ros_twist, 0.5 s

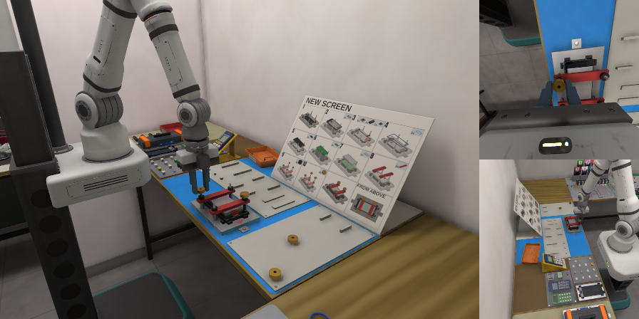R 242 -319 901, 0 0 -100, 100 -2 0, 26. Base. Camera -90 -1068 1305, 49 79 -37, 84 -54 -3

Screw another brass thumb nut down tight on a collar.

twist: {linear: {x: 0.000, y: 0.000, z: -0.012}, angular: {x: 0.00, y: 0.00, z: 0.00}}
gripper: {position: 0.018}
cmd_vel: {linear: {x: 0.000, y: 0.000}, angular: {z: 0.000}}
